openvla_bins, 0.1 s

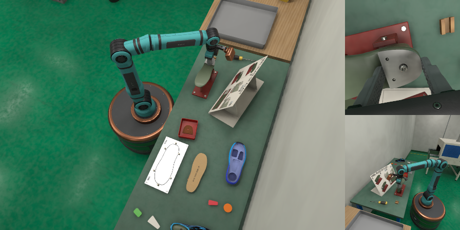R 257 -372 1736, 9 43 90, 40 -84 36, 58. Base. Camera 1588, -9 -43 -90

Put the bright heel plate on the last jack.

128 128 127 127 127 128 168 128 128 128
